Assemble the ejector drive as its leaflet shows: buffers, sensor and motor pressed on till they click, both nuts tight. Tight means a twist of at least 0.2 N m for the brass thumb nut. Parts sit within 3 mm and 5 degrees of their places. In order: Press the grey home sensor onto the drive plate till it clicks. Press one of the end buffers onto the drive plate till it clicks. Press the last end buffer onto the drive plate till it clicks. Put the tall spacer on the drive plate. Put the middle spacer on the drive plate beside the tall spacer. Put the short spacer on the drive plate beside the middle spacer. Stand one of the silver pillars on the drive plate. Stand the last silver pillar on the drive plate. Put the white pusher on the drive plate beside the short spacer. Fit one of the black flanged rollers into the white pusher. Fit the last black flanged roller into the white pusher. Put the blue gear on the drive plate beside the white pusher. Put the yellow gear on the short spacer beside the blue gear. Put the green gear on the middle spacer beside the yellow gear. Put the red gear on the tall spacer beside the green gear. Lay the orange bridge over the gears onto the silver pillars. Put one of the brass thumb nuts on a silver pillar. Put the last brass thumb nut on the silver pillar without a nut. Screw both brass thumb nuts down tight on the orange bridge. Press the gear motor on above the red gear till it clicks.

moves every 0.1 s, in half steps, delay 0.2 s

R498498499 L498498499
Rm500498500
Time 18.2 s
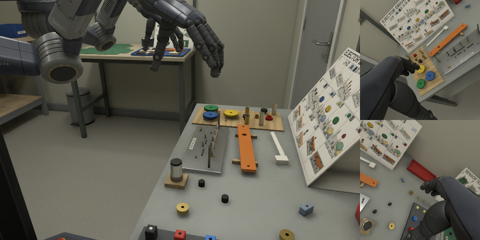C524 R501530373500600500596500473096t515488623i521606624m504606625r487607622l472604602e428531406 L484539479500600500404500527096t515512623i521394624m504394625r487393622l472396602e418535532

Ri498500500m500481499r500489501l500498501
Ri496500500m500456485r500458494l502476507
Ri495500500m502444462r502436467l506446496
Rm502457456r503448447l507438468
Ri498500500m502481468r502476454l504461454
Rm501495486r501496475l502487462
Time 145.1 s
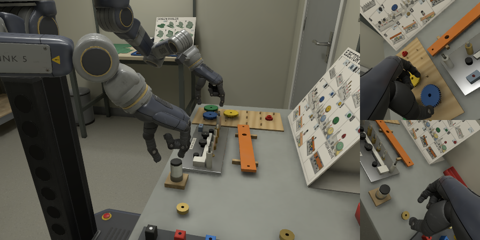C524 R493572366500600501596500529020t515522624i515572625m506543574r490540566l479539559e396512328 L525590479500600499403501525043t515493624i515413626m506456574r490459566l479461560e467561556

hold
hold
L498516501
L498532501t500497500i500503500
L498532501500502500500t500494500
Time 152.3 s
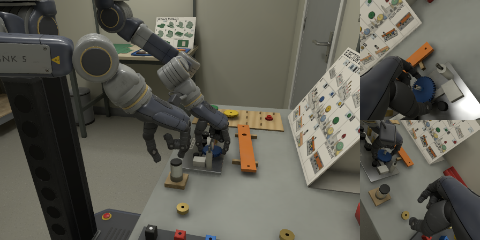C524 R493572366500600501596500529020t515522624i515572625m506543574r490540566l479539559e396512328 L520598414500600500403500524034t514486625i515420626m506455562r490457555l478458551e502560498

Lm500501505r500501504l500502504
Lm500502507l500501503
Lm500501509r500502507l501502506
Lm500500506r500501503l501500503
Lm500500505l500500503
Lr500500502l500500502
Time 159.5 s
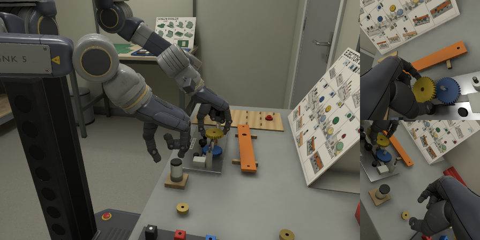C524 R493572366500600501596500529020t515522624i515572625m506543574r490540566l479539559e396512328 L523590423500600500401500488030t515484624i515423625m506455562r490458556l478458551e503558496

L499510502
L499508502
L498506501
L498508501
L499508502
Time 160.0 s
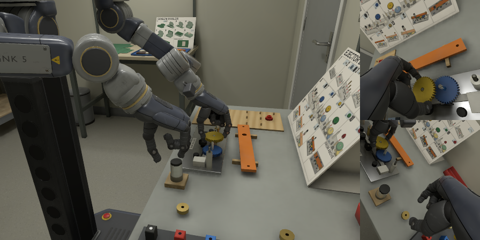C524 R493572366500600501596500529020t515522624i515572625m506543574r490540566l479539559e396512328 L523592423500600500401500488030t515484624i515423625m506455562r490458556l478458551e502559497

L499508502
L499508502
L499508502t502489499i501511499r500499500
L499506502t500496500i500504500r500499500
Lt500501500i500499500r500501500
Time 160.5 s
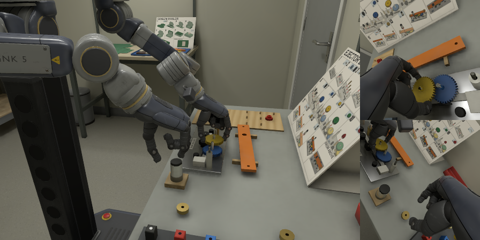C524 R493572366500600501596500529020t515522624i515572625m506543574r490540566l479539559e396512328 L523595423500600500401500488030t515484624i515423625m506455562r490458556l478458551e502560497

L499500502t500502500i500498500r500501500
Lt500503500i500497500
Lt500504500i500496500
hold
Lm500501505r500502502l500501501
Lm500502507r500501506l501502505
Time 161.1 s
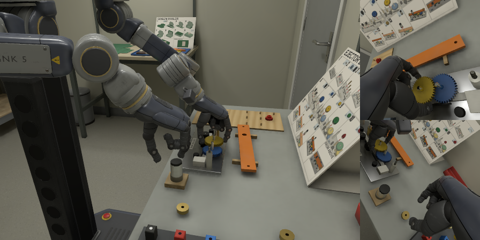C524 R493572366500600501596500529020t515522624i515572625m506543574r490540566l479539559e396512328 L523596423500600500401500488037t515489624i515418626m506455562r490458556l478458551e501561497

Lm500502508r500501505l500501504
Lm500500506r500500504l500501503
Lm500499505r500500502l501502503
Lr500500502l501502503
L499496504t500503500i500496500r500500502
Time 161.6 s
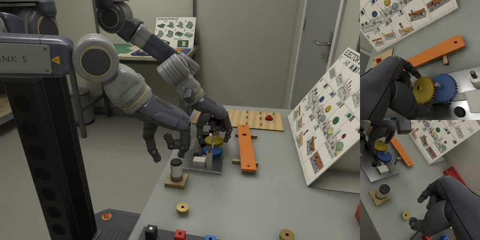C524 R493572366500600501596500529020t515522624i515572625m506543574r490540566l479539559e396512328 L523596423500600500401500488038t515490624i515417626m506457572r490460562l478460555e501561497

L500476515r500500502e509488510
L501456531500502500500t500503500r500500502l500499501
L503464568500508500500r500500502
L507480604500512500500l500499501e487510606
L507492621500514500500e470510629
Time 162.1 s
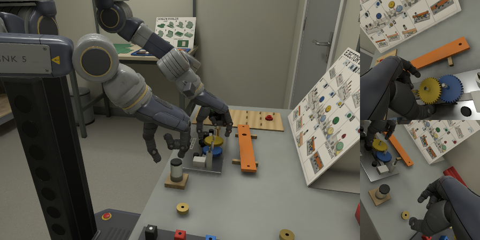C524 R493572366500600501596500529020t515522624i515572625m506543574r490540566l479539559e396512328 L523590428500600500400500490043t515493624i515413626m506456574r490460565l479462558e502559504

L506500623500518500500e452508637
L508502623500520500500e433502638
L508504623500520500500e418492634
L506504623501518502500e403482627
L508502623501518502500e392474616
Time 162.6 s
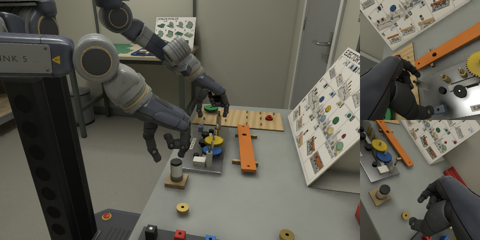C524 R493572366500600501596500529020t515522624i515572625m506543574r490540566l479539559e396512328 L526589461501600500400501507044t515493624i515413626m506456574r490460566l478461559e487560542

L508502623500516500500e385464599
L508506614500514500500e389462577
L504512586500508500500e416472547
L503516553500504500500
L501510525
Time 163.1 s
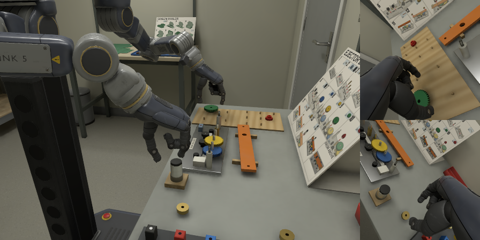C524 R493572366500600501596500529020t515522624i515572625m506543574r490540566l479539559e396512328 L528591494500600500403500523044t515493624i515413626m506456574r490460566l478461559e458552565

L500502508
hold
hold
L500516500
L502534499t500496500i500503500
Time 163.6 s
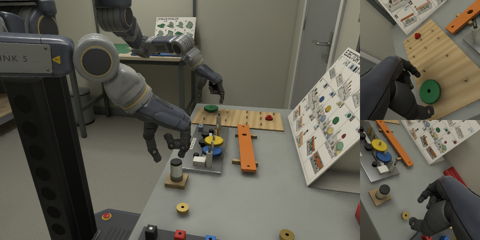C524 R493572366500600501596500529020t515522624i515572625m506543574r490540566l479539559e396512328 L528592497500600500403500524044t515493624i515413626m506456574r490460566l478461559e455551567

L500534500t500497500
L498524501t500492500i500507500m500500498r500500498l501500499
L498514499t500499500i500501500m500500501r500500501l500500501
Lt500494500i500506500m500500499r500500499l501500500
Lt500502500i500498500m500500501r500500501l500500501
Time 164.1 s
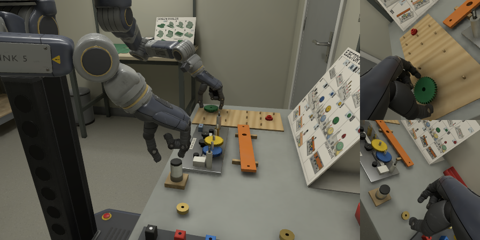C524 R493572366500600501596500529020t515522624i515572625m506543574r490540566l479539559e396512328 L528600497500600500403500524035t515488624i515419626m506456573r490460565l479461559e453554565

Lt500498500i500504500
Lt500496500i500501500
L501500502t500496500i500500499
Lt501500500i500501500
Lt500496499i500508499m500500499r500500499l500500499
Lt501491499i501514499m500500497r500500497l501500497
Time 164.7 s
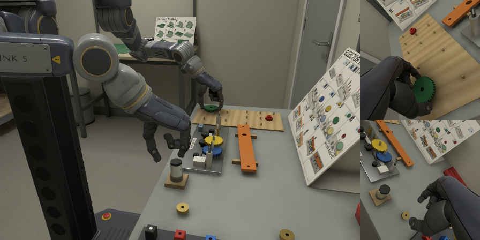C524 R493572366500600501596500529020t515522624i515572625m506543574r490540566l479539559e396512328 L529600497500600500403500523033t515486625i515419625m506456574r490460566l479461560e453554565

Lt501486498i502516498
Li502513498m500500497r500500497
Lt500483498i501514498m500500497r500500497l501500497
Lm500500497
Lt501484498m500500497r500500497
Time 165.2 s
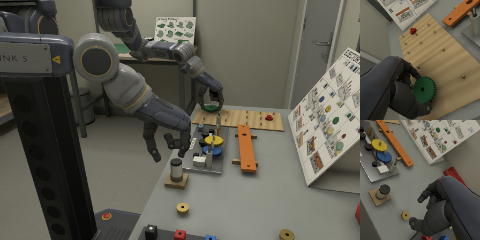C524 R493572366500600501596500529020t515522624i515572625m506543574r490540566l479539559e396512328 L529600497500600500403500523031t515486624i516423625m506456570r490460563l479461557e453554565

L498494501m500500497r500500497l500500498
L498472499
L497450490i502515498m500500497r500499497l500499498
L497438459e559486494
L496436426e595492475
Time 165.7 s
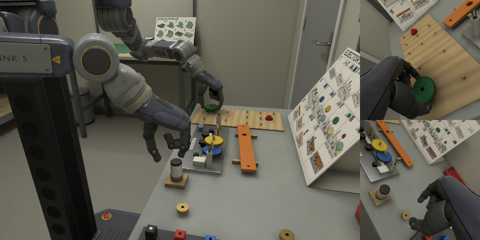C524 R493572366500600501596500529020t515522624i515572625m506543574r490540566l479539559e396512328 L529596497500600500403500523030t515485624i515423625m507456566r490460559l479461553e456553565

L495450402m500499498r499499499l500499499e613502453
L494470391e618508431
L493482388e611508416
L492488386r500498499l500499499e602504404
L492492386e591500395
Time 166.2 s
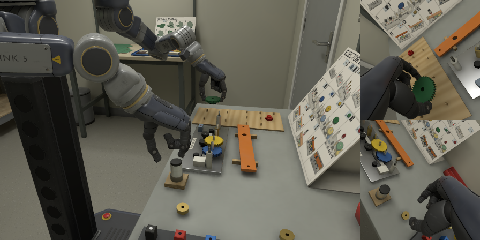C524 R493572366500600501596500529020t515522624i515572625m506543574r490540566l479539559e396512328 L527583470500600500403500523031t515485624i515423626m507455563r490459557l478459551e485553551

L490494386e577496391
L493498388e562494391
L493504396e545494396
L493516425e523500429
L496524457
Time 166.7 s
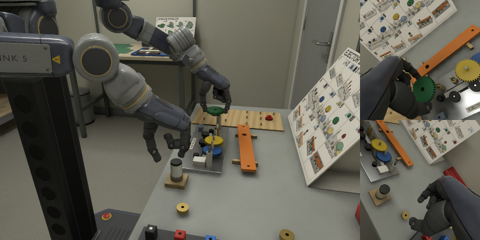C524 R493572366500600501596500529020t515522624i515572625m506543574r490540566l479539559e396512328 L526582439500600500403500523031t515485624i515423626m507455563r490457556l478458551e504552521

L497516482
hold
hold
L499500502
hold
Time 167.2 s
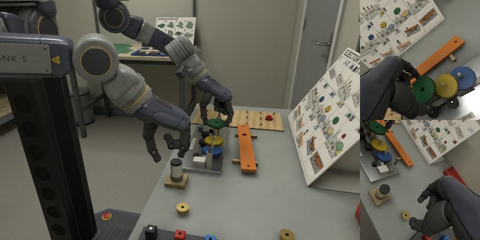C524 R493572366500600501596500529020t515522624i515572625m506543574r490540566l479539559e396512328 L525586433500600500403500523031t515485624i515423626m507455563r490457556l478458551e505553516

hold
hold
L499498504
hold
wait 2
L496500501
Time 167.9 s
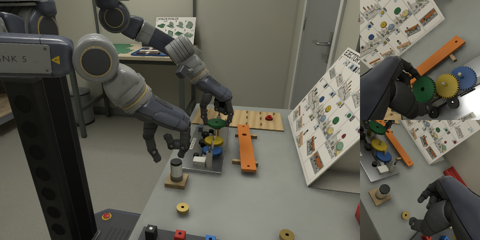C524 R493572366500600501596500529020t515522624i515572625m506543574r490540566l479539559e396512328 L526586433500600500403500523031t515485624i515423626m507455563r490457556l478458551e505553516

L496502501
L496504501
L497506503
L499506502
L499506502
L499508502
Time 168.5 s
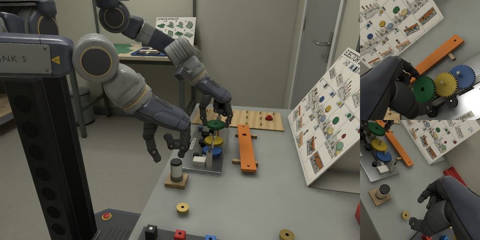C524 R493572366500600501596500529020t515522624i515572625m506543574r490540566l479539559e396512328 L525587433500600500403500523031t515485624i515423626m507455563r490457556l478458551e505554516

L499508502
L499508502
L499510502
L499510502
L499508502
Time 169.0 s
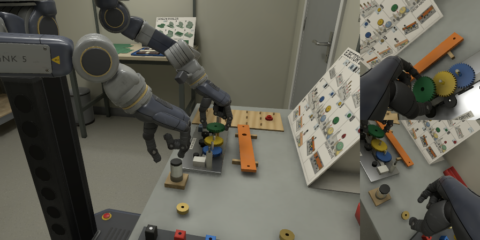C524 R493572366500600501596500529020t515522624i515572625m506543574r490540566l479539559e396512328 L525590433500600500403500523031t515485624i515423626m507455563r490457556l478458551e504555517

L499508502
L499508502
L499508502
L498508501
L498506501t501492499i501508499
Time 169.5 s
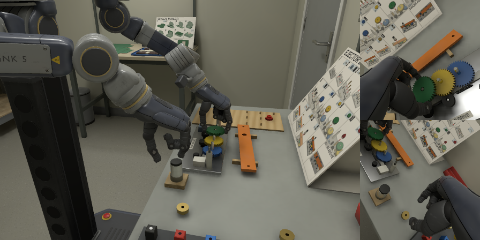C524 R493572366500600501596500529020t515522624i515572625m506543574r490540566l479539559e396512328 L525593433500600500403500523031t515485624i515423626m507455563r490457556l478458551e503556517

L499502502t500499500i500501500
L499500502t500502500i500498500
Lt500503500i500497500
Lt500504500i500496500
Lt500504500i500495500m500501503r500501502l500501501
Lm500501507r500503503l501502505
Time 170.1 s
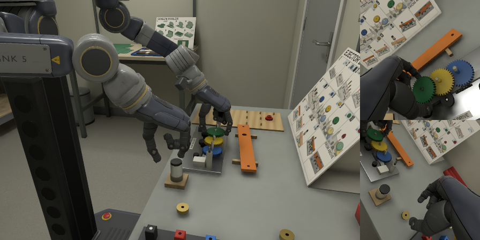C524 R493572366500600501596500529020t515522624i515572625m506543574r490540566l479539559e396512328 L525594433500600500403500523036t515488624i515419626m507455563r490457556l478458551e502557517

Lt500501500i500498500m500502507r500502506l500501504
Lm500501507r500501504l501502504
Lm500500505l500501504
Lr500500502l501501504
Lr500500502
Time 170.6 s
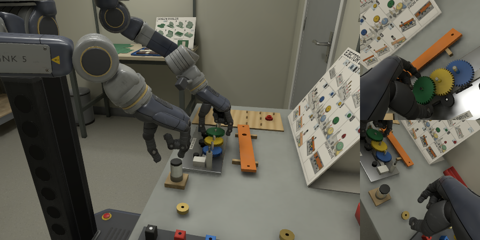C524 R493572366500600501596500529020t515522624i515572625m506543574r490540566l479539559e396512328 L525594433500600500403500523039t515491624i515416626m507457573r490459562l478461557e502557517

Lm500500501r500500502
L501486504r500500502l500500501
L507460509r500500502e515478500
L525450522500504500500t500492500i500508500r500500502
L554458545500508500500t500488500i500511500
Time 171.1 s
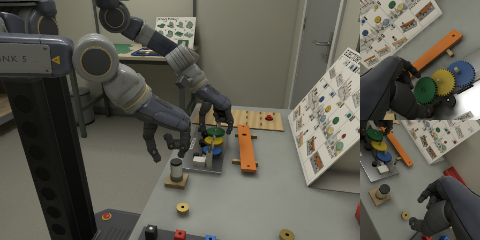C524 R493572366500600501596500529020t515522624i515572625m506543574r490540566l479539559e396512328 L526590433500600500403500523039t515491624i515416626m507457574r490460565l479461559e504555517

L576478563500512500500i500511500
L587498573500516500500t500490500e480484574
L592508576500520500500t500498500i500506500e476484569
L592510576500520500500t501498500e476486561
L592512576498520499500e480486545
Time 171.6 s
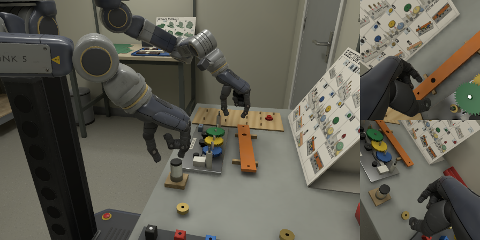C524 R493572366500600501596500529020t515522624i515572625m506543574r490540566l479539559e396512328 L547585450500600501407499536020t515477624i515428626m507457574r490459566l478461559e501549534

L592512576499520498500t501493499i501507499m500500499r500500499l500500499e487486533
L592512574499520498500t500499500i500502500m500499500r500500501l501500500e495486520
L589512572499518498500t500494499i500506499m500500499r500500499l501500499e502488508
L574514562499512498500t499501500i499497500m500500501r500500501l500500501e504492501
L547520541499508498500e505498495
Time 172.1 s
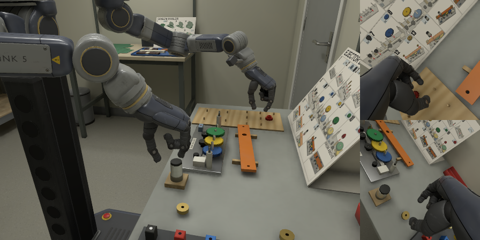C524 R493572366500600501596500529020t515522624i515572625m506543574r490540566l479539559e396512328 L573589470500600500415499553014t516474624i516434625m507456574r490460566l479461559e498545542

L525516522
L507508509
L498502501
hold
hold
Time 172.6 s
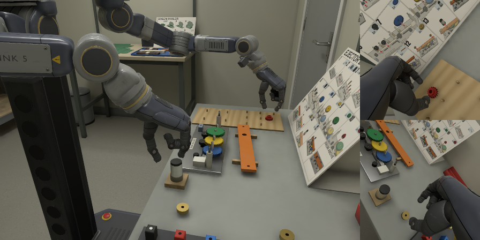C524 R493572366500600501596500529020t515522624i515572625m506543574r490540566l479539559e396512328 L580593476500600500417500556015t515475624i515432625m507457574r490460566l478461560e499545541

hold
hold
L498498499
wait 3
L496516501
L494534502t500497500i500504500
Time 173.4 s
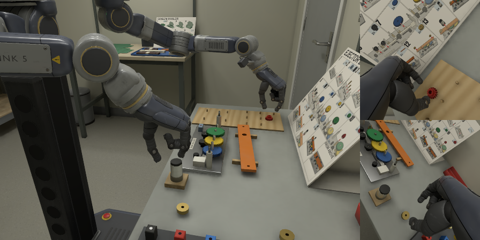C524 R493572366500600501596500529020t515522624i515572625m506543574r490540566l479539559e396512328 L580592475500600500417500556015t515475624i515432625m507457574r490460566l478461560e499545541

L496534501r500500499l501500499
L499526502i500503500r500501500l501500500
L498514501t500497499i500503499r500500499
Lt501492498i501508498m500500498r500500498l500500498
Lt500499500i500502500m499500500r500499500l500499500
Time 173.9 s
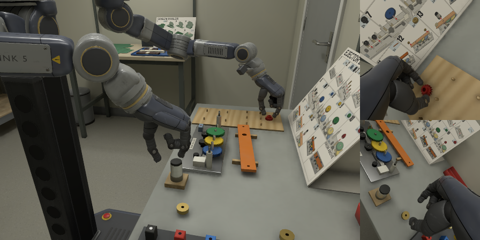C524 R493572366500600501596500529020t515522624i515572625m506543574r490540566l479539559e396512328 L579600475500600500417500556011t515472624i515435625m507457574r490460566l479461559e497549540

Lt500497500i500504499m500500498r500500499l500500499
Lt500503501i500498501m500500501r500500501l500500501
L498500501t500496499i500504499m500500499r500500499l500500499
Lt500491498i501508498m500500497r500500497l500500497
Lt501489497i502511497l501500497
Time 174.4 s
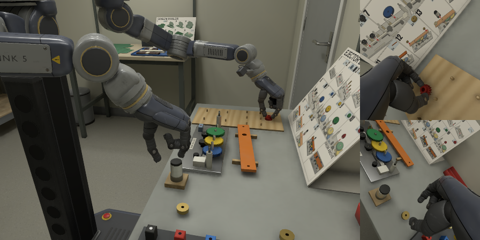C524 R493572366500600501596500529020t515522624i515572625m506543574r490540566l479539559e396512328 L579600475500600500417500556006t515469624i516439625m507457573r490460565l479461559e497549540

Lm500500497r500500497l501499497
Lm500500497r500500497l501499498
Lt501490498i501510497m500500497l500499498
Lm500500497r500500497l500500498
L498496501t501490497m500500497l500500498
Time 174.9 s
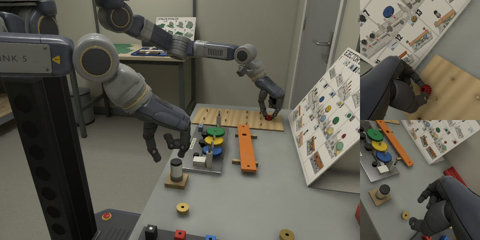C524 R493572366500600501596500529020t515522624i515572625m506543574r490540566l479539559e396512328 L579600475500600500417500556003t515467623i516441625m507457568r490460560l479460555e497549540

L496478501t502489497m500500497r500499497l500499498
L488456495
L462446477m500499498l500499498e502480514
L435450460m500499498r499499499e497484518
L417464451
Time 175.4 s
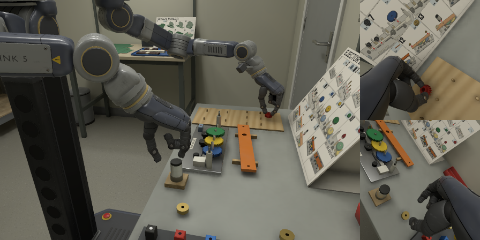C524 R493572366500600501596500529020t515522624i515572625m506543574r490540566l479539559e396512328 L577594474500600500417500556003t516466624i516441625m507456565r490459557l479459552e497546542

L409476445
L409484443t501490497r500499499
L409490443
L409492443e506508486
L409490443501502502500e513504480
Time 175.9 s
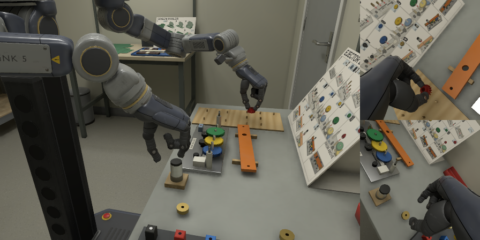C524 R493572366500600501596500529020t515522624i515572625m506543574r490540566l479539559e396512328 L554586460501600500417501555003t516466624i516441625m507456563r490458556l478459551e495549543

L409492445e515508471
L417496449e515512466
L437504462e511510472
L460510478
L481508491
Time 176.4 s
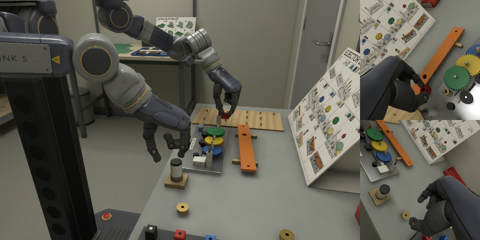C524 R493572366500600501596500529020t515522624i515572625m506543574r490540566l479539559e396512328 L531584444501600500417501556003t516466624i516441625m507456563r490457556l478459551e499551536

hold
hold
hold
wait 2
L501498502
hold
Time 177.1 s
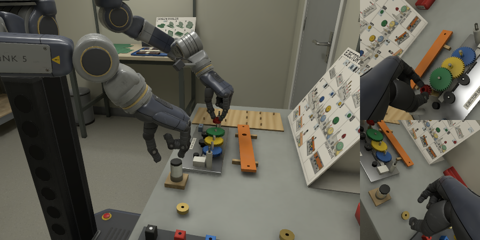C524 R493572366500600501596500529020t515522624i515572625m506543574r490540566l479539559e396512328 L527586442500600500417500556003t516466624i516441625m507456563r490457556l478459551e499552534

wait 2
L499500502
L499504502
L498506501
L498508501
L498510501
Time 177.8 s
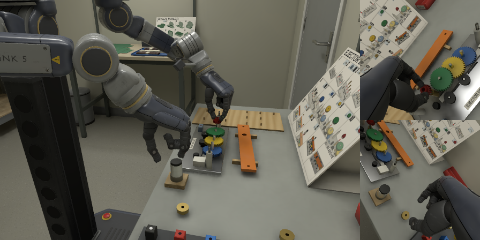C524 R493572366500600501596500529020t515522624i515572625m506543574r490540566l479539559e396512328 L528587442500600500417500556003t516466624i516441625m507456563r490457556l478459551e498552535

L499510502
L499508502
L499508502
L499510502
L498510501
